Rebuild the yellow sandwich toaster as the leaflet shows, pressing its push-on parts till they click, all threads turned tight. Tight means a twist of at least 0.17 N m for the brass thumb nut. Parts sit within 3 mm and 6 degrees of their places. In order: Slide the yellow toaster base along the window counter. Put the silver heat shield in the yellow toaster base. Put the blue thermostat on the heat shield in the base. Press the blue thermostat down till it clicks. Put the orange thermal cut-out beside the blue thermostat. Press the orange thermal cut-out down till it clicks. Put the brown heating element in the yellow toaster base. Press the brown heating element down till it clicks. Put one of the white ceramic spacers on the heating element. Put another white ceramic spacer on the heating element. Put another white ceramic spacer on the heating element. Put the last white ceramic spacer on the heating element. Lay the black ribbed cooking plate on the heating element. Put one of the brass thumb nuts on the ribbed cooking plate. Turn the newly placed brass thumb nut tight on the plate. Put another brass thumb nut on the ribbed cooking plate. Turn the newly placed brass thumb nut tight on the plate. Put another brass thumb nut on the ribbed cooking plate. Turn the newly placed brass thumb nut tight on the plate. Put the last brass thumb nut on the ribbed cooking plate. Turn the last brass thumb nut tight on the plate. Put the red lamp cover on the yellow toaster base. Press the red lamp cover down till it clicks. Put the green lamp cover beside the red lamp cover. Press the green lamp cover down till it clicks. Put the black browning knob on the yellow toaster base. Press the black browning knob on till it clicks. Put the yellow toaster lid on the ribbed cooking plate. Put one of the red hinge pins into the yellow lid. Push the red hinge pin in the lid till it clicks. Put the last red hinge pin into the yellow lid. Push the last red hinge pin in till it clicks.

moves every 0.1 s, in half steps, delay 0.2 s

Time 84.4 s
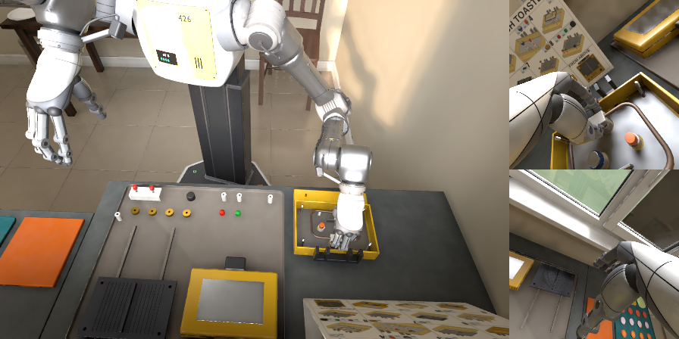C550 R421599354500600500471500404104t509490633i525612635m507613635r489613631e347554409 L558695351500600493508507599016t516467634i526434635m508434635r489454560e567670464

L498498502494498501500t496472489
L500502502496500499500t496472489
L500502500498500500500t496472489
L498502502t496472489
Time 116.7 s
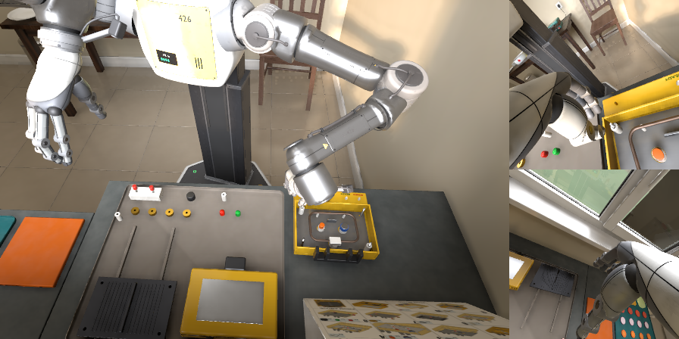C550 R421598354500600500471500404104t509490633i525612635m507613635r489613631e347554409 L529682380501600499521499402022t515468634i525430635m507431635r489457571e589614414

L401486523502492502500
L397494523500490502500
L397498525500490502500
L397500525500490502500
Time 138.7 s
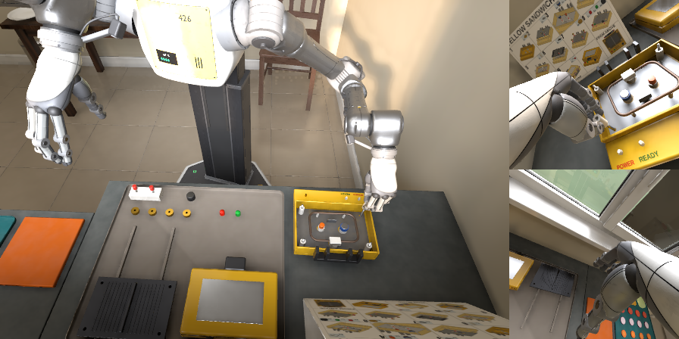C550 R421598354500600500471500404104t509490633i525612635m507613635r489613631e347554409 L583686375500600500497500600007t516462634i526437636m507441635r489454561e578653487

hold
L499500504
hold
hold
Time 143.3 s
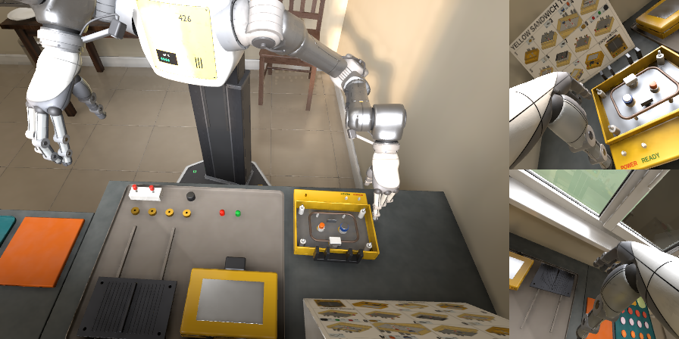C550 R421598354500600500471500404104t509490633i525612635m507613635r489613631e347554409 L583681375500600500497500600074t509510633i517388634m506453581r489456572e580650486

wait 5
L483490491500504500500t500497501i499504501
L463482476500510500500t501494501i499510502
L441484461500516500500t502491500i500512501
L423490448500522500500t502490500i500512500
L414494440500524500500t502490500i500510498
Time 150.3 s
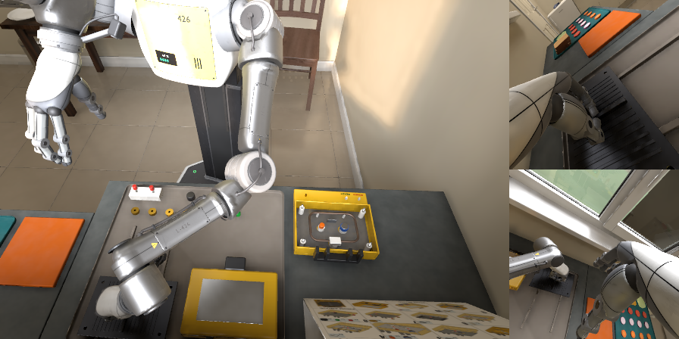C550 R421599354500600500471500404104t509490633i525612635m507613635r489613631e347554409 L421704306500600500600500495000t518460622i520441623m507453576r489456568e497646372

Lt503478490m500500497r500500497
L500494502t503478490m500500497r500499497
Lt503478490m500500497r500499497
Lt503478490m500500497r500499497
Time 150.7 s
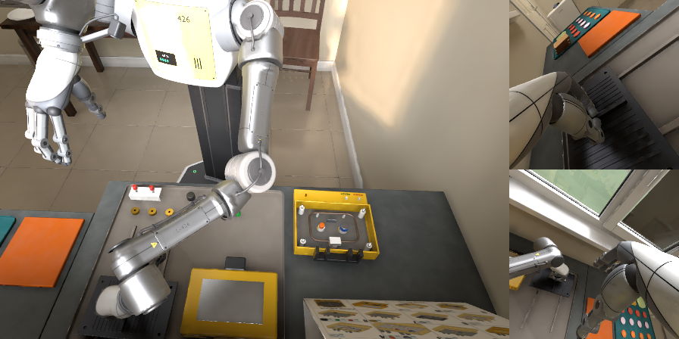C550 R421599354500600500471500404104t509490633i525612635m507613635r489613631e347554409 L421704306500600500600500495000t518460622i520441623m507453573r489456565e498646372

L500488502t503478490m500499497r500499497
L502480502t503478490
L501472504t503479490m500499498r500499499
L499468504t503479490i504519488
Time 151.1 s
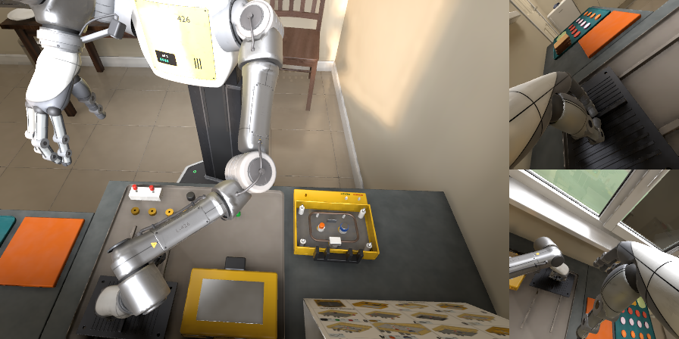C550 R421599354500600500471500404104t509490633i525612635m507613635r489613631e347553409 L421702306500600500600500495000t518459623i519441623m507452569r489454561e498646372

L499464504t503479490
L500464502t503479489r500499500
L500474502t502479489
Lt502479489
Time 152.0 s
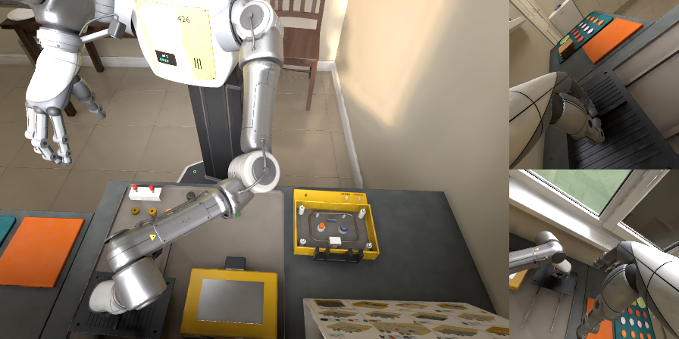C550 R421599354500600500471500404104t509490633i525612635m507613635r489613631e347553409 L421695306500600500600500495000t518459623i519441623m507452567r489453560e500644371

L530442517t502479489
L548442528t502479490
L559450537502498500500t502479490
L564462542t502479490
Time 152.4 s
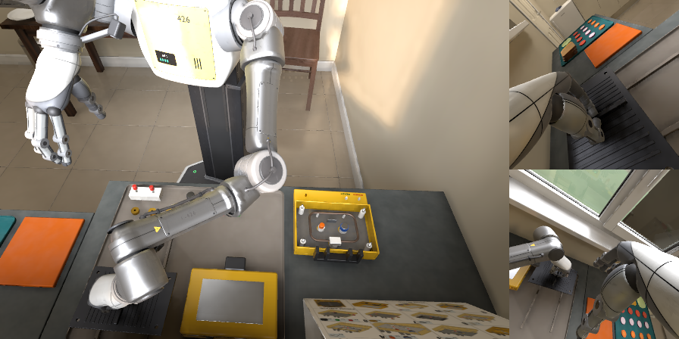C550 R421599354500600500471500404104t509490633i525612635m507613635r489613631e347553409 L424687307500600499600500495000t518459622i519441623m507452567r489453560e505644370

L566474546502500500500t502479490
L565484550t502479489
L565492552t502479489
L567496553t502479490
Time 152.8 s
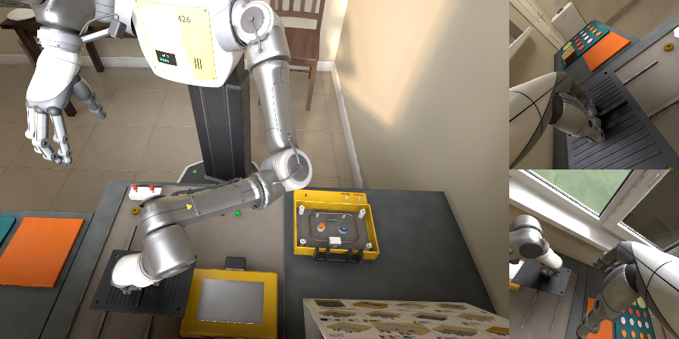C550 R421598354500600500471500404104t509490633i525612635m507613635r489613631e347554409 L438679316500600499600500496000t518459623i519441623m507452567r489453560e522646374

L567496553t502479490
L567498553t502479490
L567498551t502479489
L567498551t502479489
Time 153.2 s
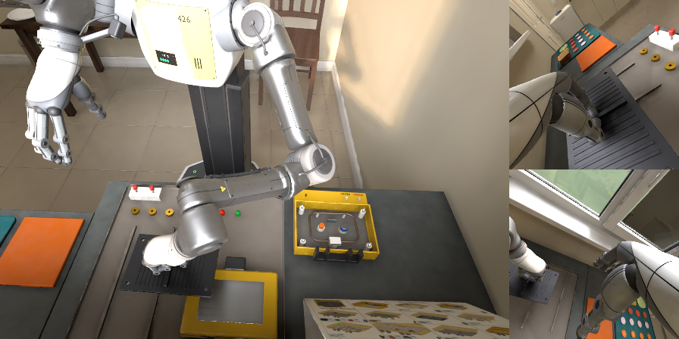C550 R421599354500600500471500404104t509490633i525612635m507613635r489613631e347554409 L452678326500600499600500496000t518459623i519441623m507452567r489453560e537650382

L569496549t502479489
L570498547t502479490
L570498545t502479490
L572498543t502479490
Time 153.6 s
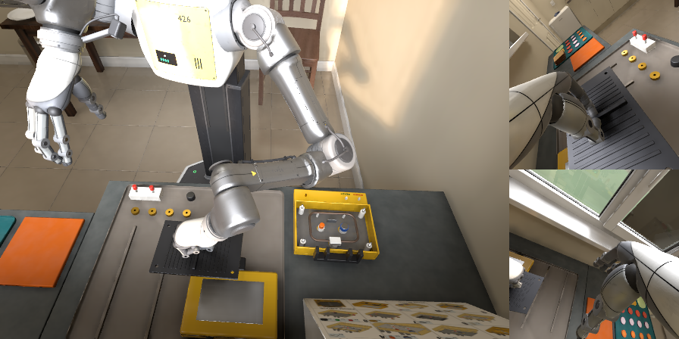C550 R421599354500600500471500404104t509490633i525612635m507613635r489613631e347554409 L467678336500600499600500496000t518459622i519441623m507452567r489453560e552650391

L575496540t502479489
L575496538t502479489
L575496536t502479489
L578498534502500498500t502479490e547484552
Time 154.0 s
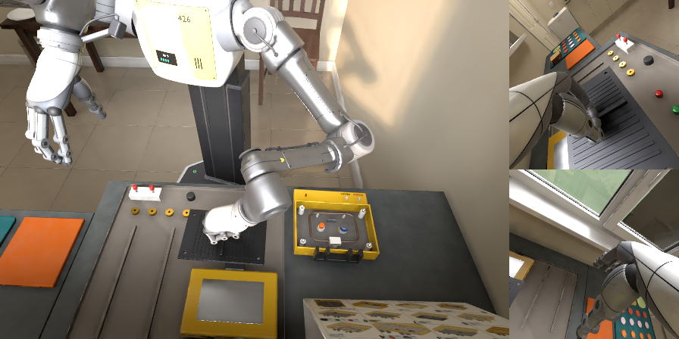C550 R421599354500600500471500404104t509490633i525612635m507613635r489613631e347554409 L483678345500600499600500496000t518459623i519441623m507452567r489453560e566648403

L578498530t502479490
L579498528t502479490
L579496524502498500500t502479489
L580496522t502479489
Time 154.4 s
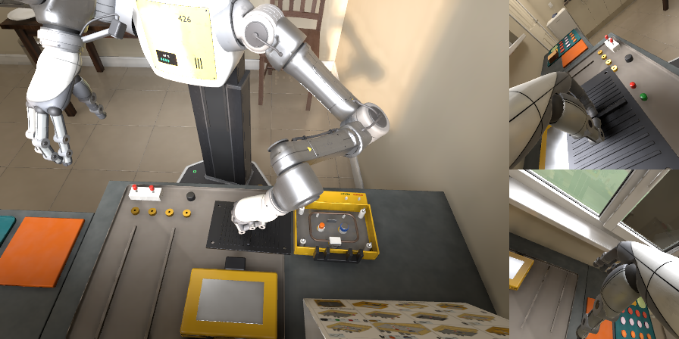C550 R421599354500600500471500404104t509490633i525612635m507613635r489613631e347554409 L502678352500600500600500496000t518459623i519441623m507452567r489453560e580642418

L580496520t502479489
L580496516t502479490
L581496514t502479490
L581498512t502479490
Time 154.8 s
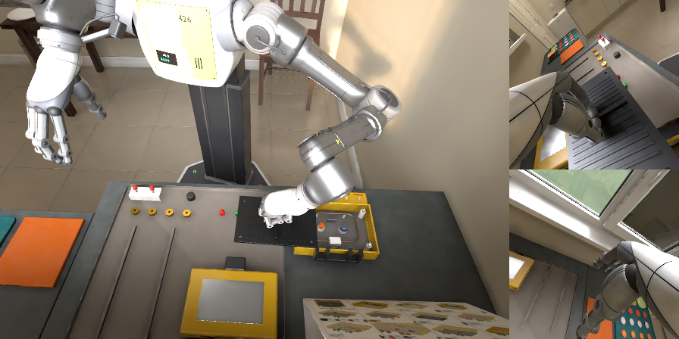C550 R421598354500600500471500404104t509490633i525612635m507613635r489613631e347554409 L517678356499600500600501497000t518459622i519441623m507452567r489453560e586638426

L584498509t502479489
L582498508t502479489
L579502510t502479489
L579508514t502479489
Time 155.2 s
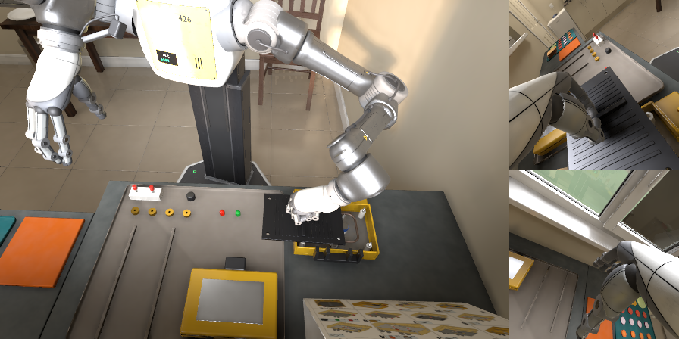C550 R421599354500600500471500404104t509490633i525612635m507613635r489613631e346554409 L535679358499600501600501497000t518459623i519441623m507452567r489453560e591633434

L574516517t502479490
L566526520t502479490
L542540516t502479489
L519544509t502479489
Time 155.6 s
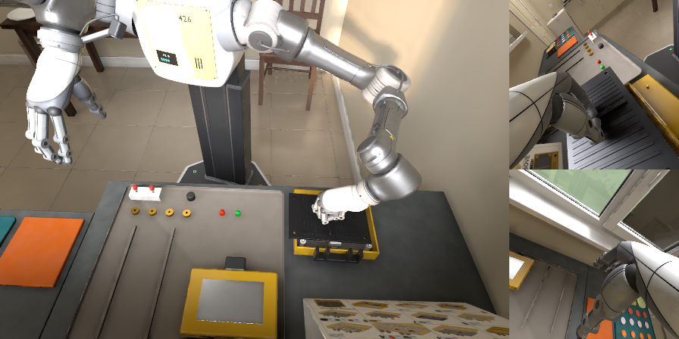C550 R421599354500600500471500404104t509490633i525612635m507613635r489613631e346554409 L552681360499600501600501497000t518459622i519441623m507452567r489453560e593631441

L503528505t502479489
L499506504t502479490
L497496504500500498500t502479490
Lt502479489
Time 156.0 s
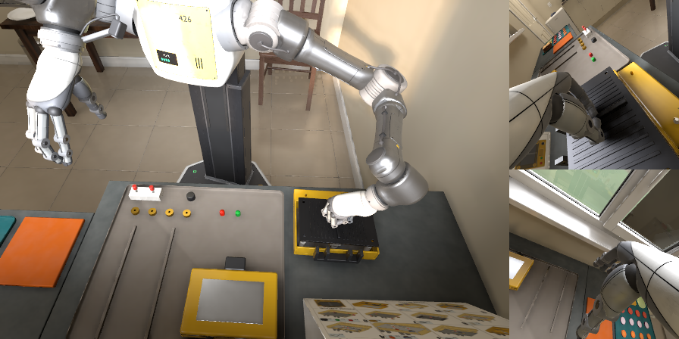C550 R421599354500600500471500404104t509490633i525612635m507613635r489613631e346554409 L558690362499600501600501497000t518459622i519441623m507452567r489453560e593634443

Lt502479489
L498496502502500498500t502479489
L498498500t502479490
L498500500500498498500t502479490
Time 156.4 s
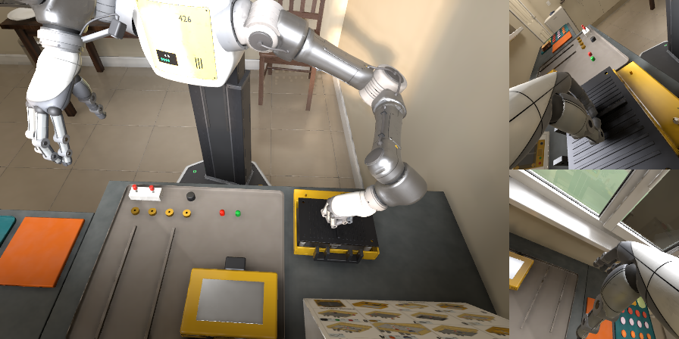C550 R421598354500600500471500404104t509490633i525612635m507613635r489613631e346554409 L558690362500600501600500497000t518459622i519441623m507452567r489453560e593634443

L498500502t502479489
L497500504500500500500t502479489
L497500504t502479489
L497502504t502479490
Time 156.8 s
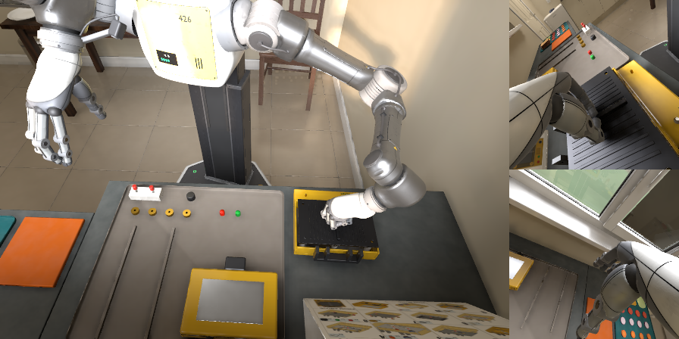C550 R421599354500600500471500404104t509490633i525612635m507613635r489613631e346554409 L558691362501600502600499497000t518459622i519441623m507452567r489453560e592634442

L500502502t502479490
Lt502479489
Lt502479489
Lt502479489
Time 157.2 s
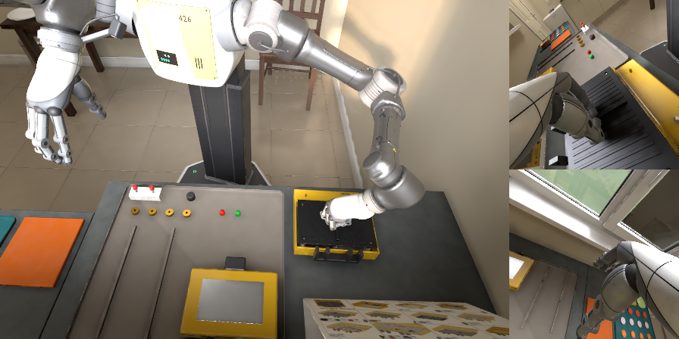C550 R421599354500600500471500404104t509490633i525612635m507613635r489613631e346554409 L558693362501600502600499497000t518459623i519441623m507452567r489453560e592634442

Lt502479490
Lt502479490
Lt502479489
L497494504t502479489
Lt502479489
Lt502479490
Lt502479490
Lt502479489
Lt502479489
L498498502t502479489
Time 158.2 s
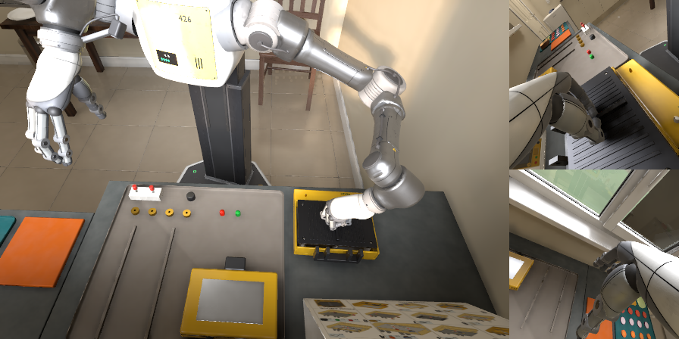C550 R421599354500600500471500404104t509490633i525612635m507613635r489613631e346554409 L558692362501600502600499497000t518459622i519441623m507452567r489453560e592634443

L498504502t502479489
L498508502t502479490
L500510502t502479490
L500508502t502479489
Lt502479489
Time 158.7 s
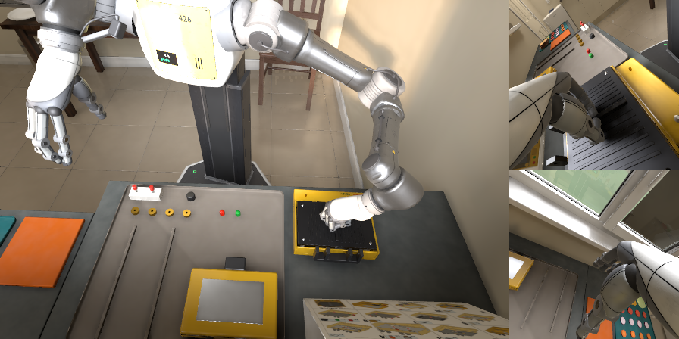C550 R421599354500600500471500404104t509490633i525612635m507613635r489613631e346554409 L558694362501600502600499497000t518459622i519441623m507452567r489453560e592635442

Lt502479489
Lt502479490
Lt502479490
L497498504t501489496i502510495
Lt500500499i500501500
Lt500501500i500499500
hold
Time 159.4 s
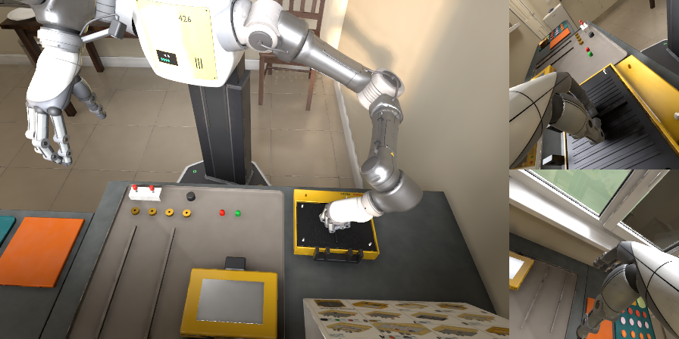C550 R421599354500600500471500404104t509490633i525612635m507613635r489613631e346554409 L558696362501600502600499497000t518459622i519441623m507452567r489453560e591636442

L500498502t500500499i500499500
Li500499500
Lt499504500i499495500m500500501
Lt499507500i499491500m500501506r500502505
Li499491500m500502508
Lt500502500i499494500m500502508r500501506
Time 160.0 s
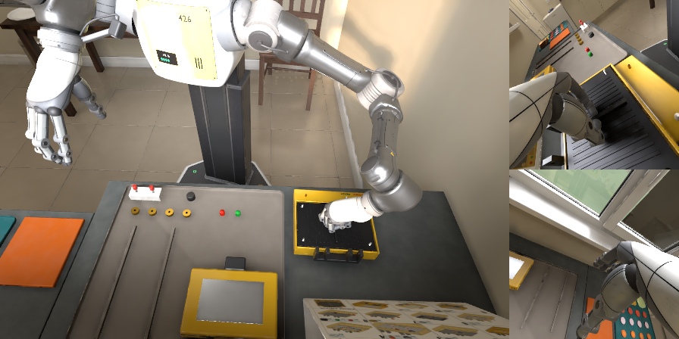C550 R421599354500600500471500404104t509490633i525612635m507613635r489613631e347554409 L558696362501600502600499497001t518462622i519438624m507452568r489453560e591636442

Lm500500506r500501506
Lm500499504
Lm500499503r500501504
Li500501500
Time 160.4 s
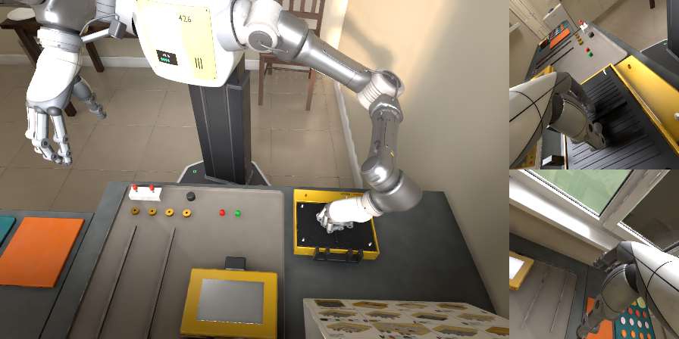C550 R421599354500600500471500404104t509490633i525612635m507613635r489613631e346554409 L558696362501600502600499497010t517467622i518429623m507454578r489456569e591636442

hold
hold
L500482502i500501501
L500466502i500502501
L499450504i500502500
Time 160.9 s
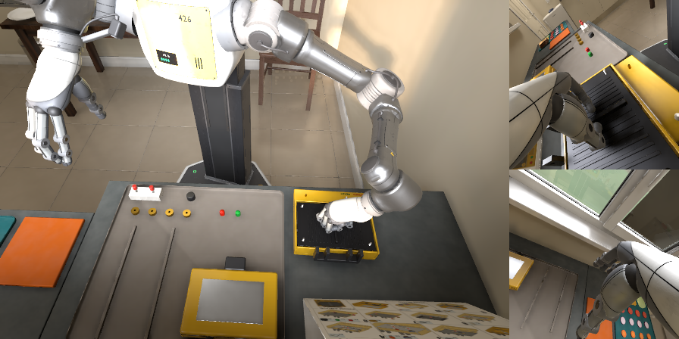C550 R421599354500600500471500404104t509490633i525612635m507613635r489613631e346554409 L558696362501600502600499497009t517467622i518430623m507453580r489456571e591636442

L497440504
L498444502
L500458502
L500478502
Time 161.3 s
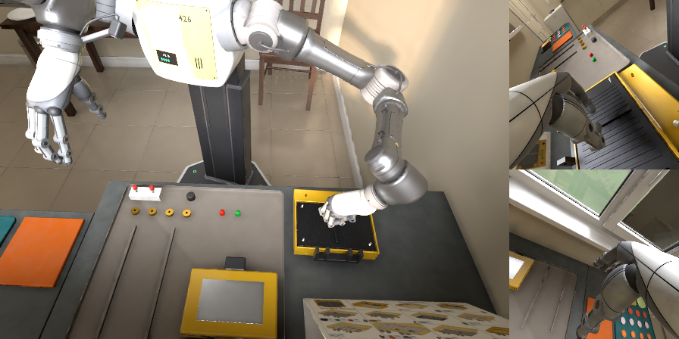C550 R421599354500600500471500404104t509490633i525612635m507613635r489613631e346554409 L558686362501600502600499497009t517467622i518431624m507453580r489456571e593631443

L500492502
hold
hold
Lt500501501i500498502m500500501
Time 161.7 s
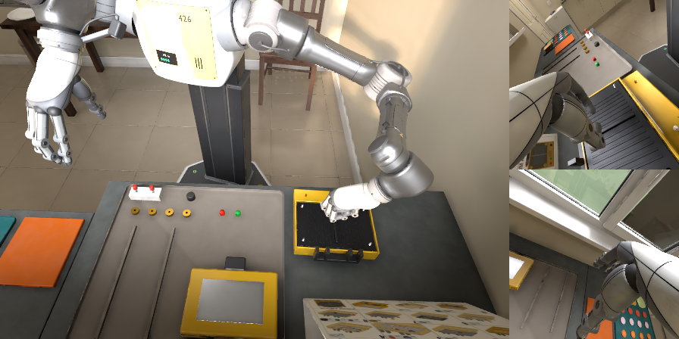C550 R421599354500600500471500404104t509490633i525612635m507613635r489613631e346554409 L558681362501600502600499497009t517467622i518432624m507453580r489456571e594629442

Lt498508506i499489508m499499512
Lt495523512i502474512m498489534
Lt493535510i503467509m497462550
Lt494533504i506473503m500440541
Li506483499m502453521
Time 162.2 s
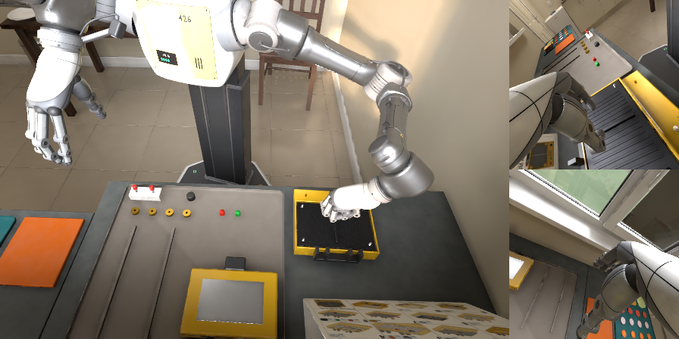C550 R421598354500600500471500404104t509490633i525612635m507613635r489613631e346554409 L558681362501600502600499497049t512489634i519405636m505442616r489456571e594629442

Lt499509498i505492498m503469503
hold
hold
L477490505500504500500t501496500i500504500m500504499
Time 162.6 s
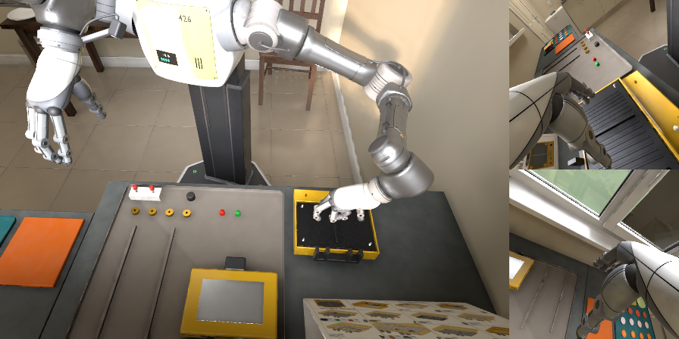C550 R421598354500600500471500404104t509490633i525612635m507613635r489613631e346554409 L558681362501600502600499497103t509509633i525389635m507391636r489456571e594629442

L452482509500506500500t501492501i500508501m500509500
L423484513500510500500t502489501i500511501m500512500
L401490515500514500500t502489500i500511500m500511500
L390494516498516500500t502489500i500511500m500511500
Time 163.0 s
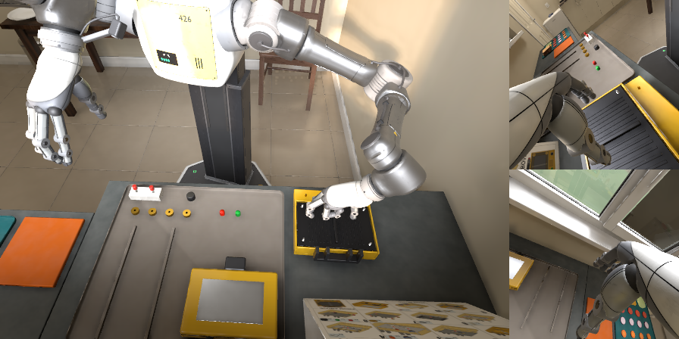C550 R421598354500600500471500404104t509490633i525612635m507613635r489613631e346554409 L551679363501600502600499494093t510503634i526395635m507395635r489456571e594629442

L388496515498518502500t502490500i500510500m500511500
L388498515500518502500t502490500i500510500m500511500
L386498517500518502500t502490500i500511500m500511500
L386498517500518502500t502490500i500511500m500511500
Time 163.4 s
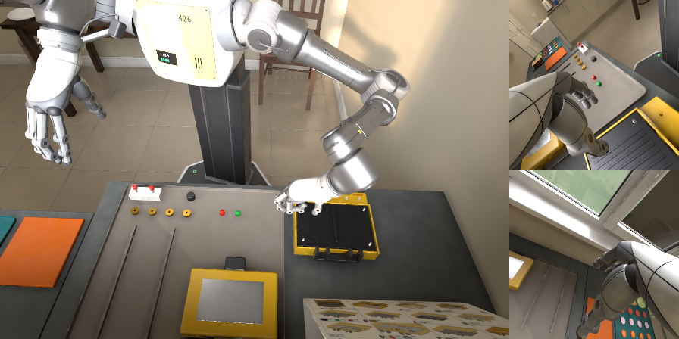C550 R421598354500600500471500404104t509490633i525612635m507613635r489613631e347554409 L528678366502600502598498481065t512490634i526409636m507409635r489456571e592632435

L386498517499518504500t502490500i500511500m500511500
L386496515497518504500t501492500i500505500m500505500e449546436
L386496515498518502500t500498500i500504500m500503500e441548432
L386498515500518502500t500498500m500501500e434544429
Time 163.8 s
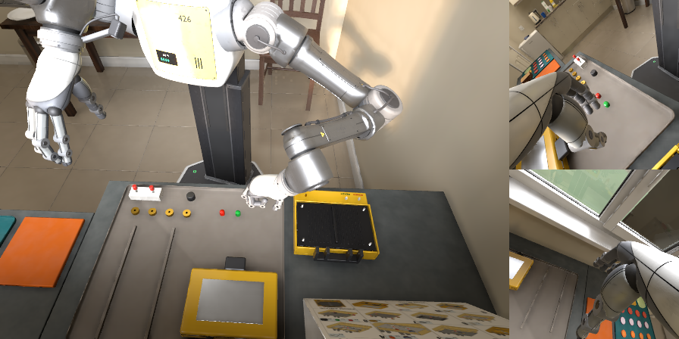C550 R421599354500600500471500404104t509490633i525612635m507613635r489613631e347554409 L504678369502600501595499469039t514478634i526422635m507423635r489456572e585637423

L386498517500518502500i500503500m500503500r500500499e428542430
L388498517500520502500t500500501i500501500m500501500r500501500e419540431
L388500517500520502500t500499500e413538434
L388508515498518502500t500499500i500499500e410538442
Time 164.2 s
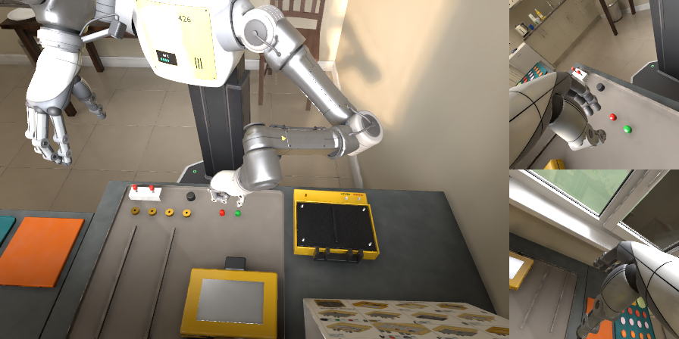C550 R421599354500600500471500404104t509490633i525612635m507613635r489613631e347554409 L480678372502600501590499456033t514475634i526425635m507425635r489456571e571647408

L392520516497518504500e406538451
L403538516499518504500r500499500e412540468
L417554514500516502500
L444558510
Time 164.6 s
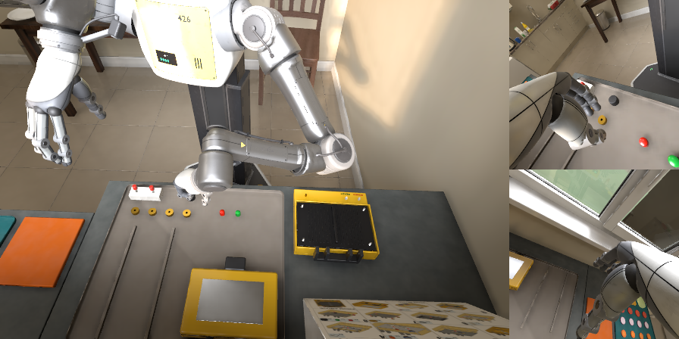C550 R421599354500600500471500404104t509490633i525612635m507613635r489613631e347554409 L457682375501600500582499443033t514474634i526425636m507425635r489457572e552655395

L471552506498504502500
L491532503
hold
hold
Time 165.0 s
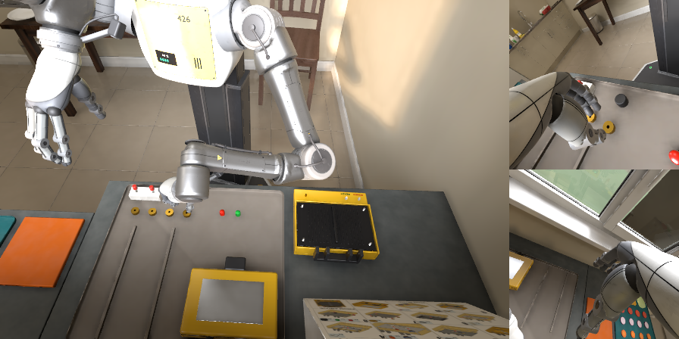C550 R421599354500600500471500404104t509490633i525612635m507613635r489613631e347554409 L446693377501600500578499438033t514474634i526425636m507425635r489456571e540661394

L500498502
L500500502
L500512500
L500524500
L502530500
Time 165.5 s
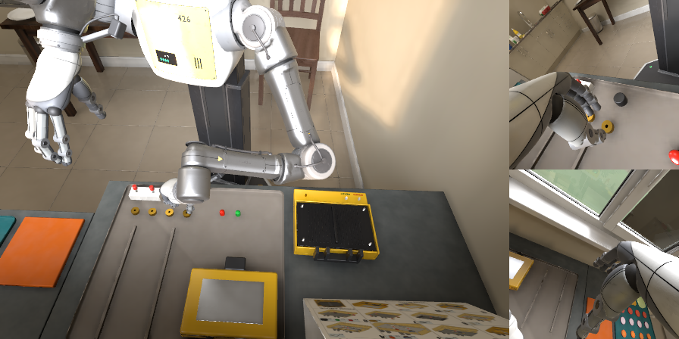C550 R421599354500600500471500404104t509490633i525612635m507613635r489613631e347554409 L446694377500600500578499438033t514474634i526425636m507425635r489456571e540662395

L502532502
L500530502502500500500
L500524502
L500514502
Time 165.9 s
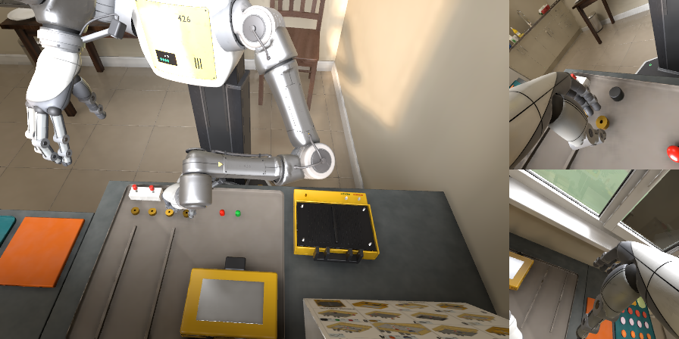C550 R421599354500600500471500404104t509490633i525612635m507613635r489613631e347554409 L447701377500600500578500438033t514474634i526425636m507425635r489456571e540664397

hold
hold
Lt500498500i500502500m500502500
Lt501495500i500505500m500505500
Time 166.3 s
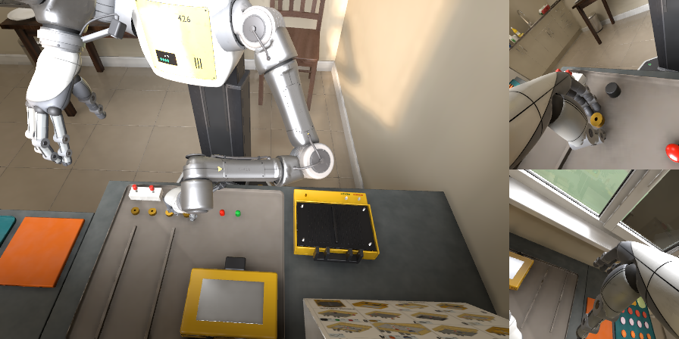C550 R421598354500600500471500404104t509490633i525612635m507613635r489613631e347554409 L447704377500600501579500438033t514474634i526425636m507425635r489456571e540665398

Li500505500m500505500
Lt501495500i500505500m500505500
Lt501495500i500506500m500505500
Li500505500m500505500
Lt501495500i500506500m500505500
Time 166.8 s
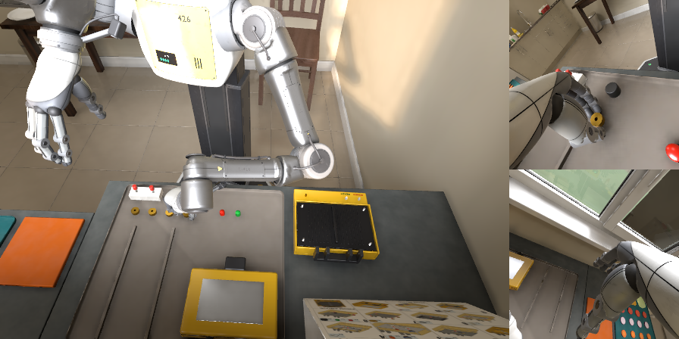C550 R421599354500600500471500404104t509490633i525612635m507613635r489613631e347554409 L447704377500600500578500438024t515470634i526430636m507430635r489456571e540665398

Lt500497499i500502499m500501499
Lt501492498i499503499m500502499r500500498
Lt501488496i499504498m500504497r500500497
L500496502t501487496i499505498m499505497r500500497
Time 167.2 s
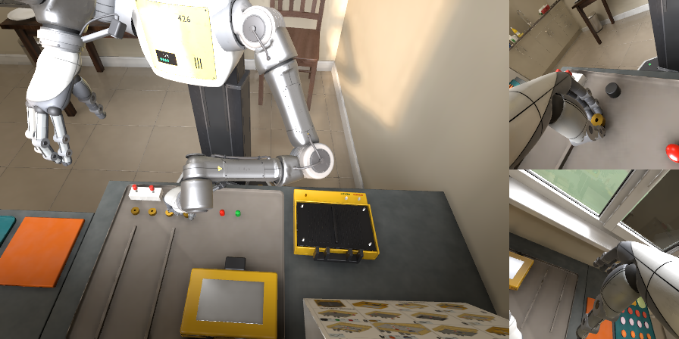C550 R421598354500600500471500404104t509490633i525612635m507613635r489613631e347554409 L447704377500600500578500438019t515469635i526434636m507434636r489456571e540665398

L500482502t501488497i499506498m499506498r500500497
L498466502t501489497i499507498r500500497
L498458502t501489497r500500497
L500460502t501488497r500500497
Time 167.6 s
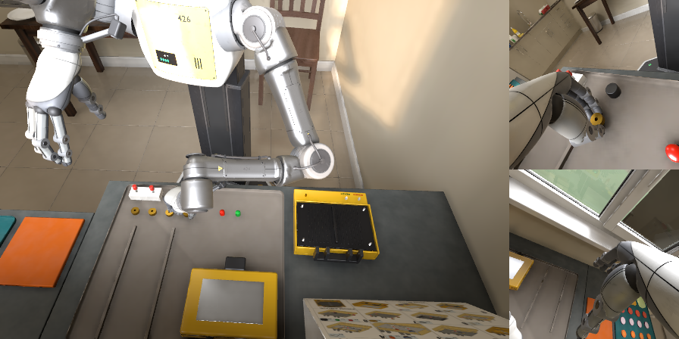C550 R421599354500600500471500404104t509490633i525612635m507613635r489613631e347554409 L447703377500600501578500438017t516467634i526434635m506433635r489456568e540664397

L500474502t501488497r500499497
Lt501488497r500499497
Lt501488497r500499497
Lt501488497
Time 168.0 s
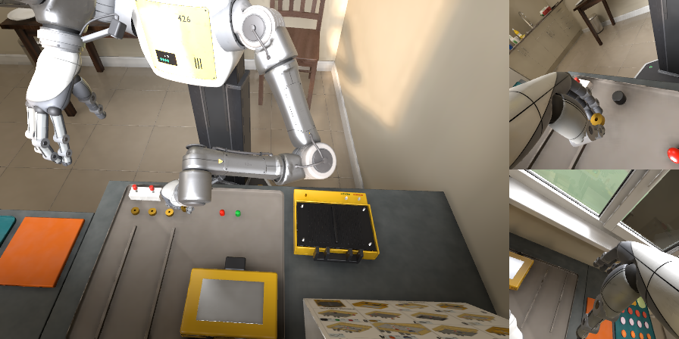C550 R421598354500600500471500404104t509490633i525612635m507613635r489613631e347554409 L447695377500600500578500438017t516467634i526434635m506434635r489456564e541662395

Lt500488497r500499498
Lt500488497
L499488504t500488497r500499499e494502499
L499470504t500488497
L498446502t500488497
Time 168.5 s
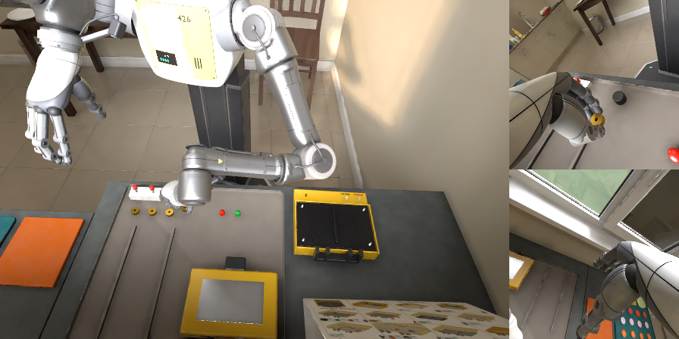C550 R421598354500600500471500404104t509490633i525612635m507613635r489613631e347554409 L447695376500600501578500438017t516467634i526434635m506434635r489454560e541662395

L500424502t500488497
L500412502t500488497
L500410502t500488497
L498420502500500500500t500488497
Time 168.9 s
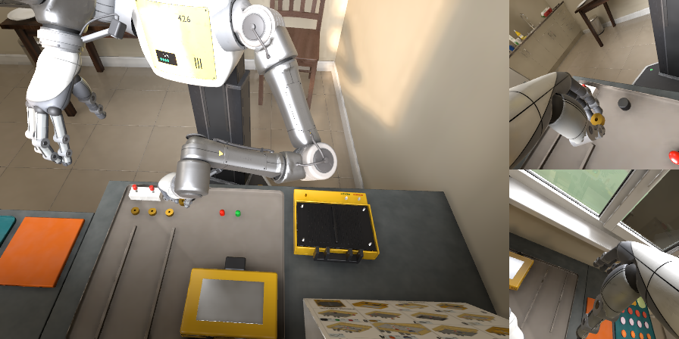C550 R421599354500600500471500404104t509490633i525612635m507613635r489613631e347554409 L447685377500600500578500438017t516467634i526434635m506434635r489454560e540658391

L498438502t500488497e490478474
L500460502t500488497
L500482502t500488497
Lt500488497
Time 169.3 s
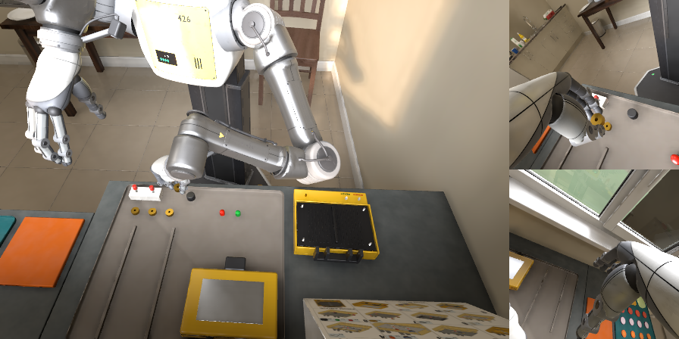C550 R421599354500600500471500404104t509490633i525612635m507613635r489613631e347554409 L447668377500600500578500438017t516467634i526434635m506434635r489454560e539652384

Lt500488497
Lt500488496
Lt500488496
Lt500488497
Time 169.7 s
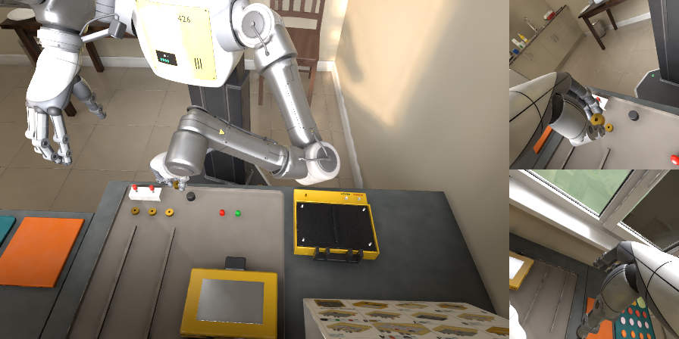C550 R421598354500600500471500404104t509490633i525612635m507613635r489613631e347554409 L447666377500600500578500438017t516467634i526434635m506434635r489454560e539651383

Lt500489497
Lt500489497
Lt500488497
Lt499488497
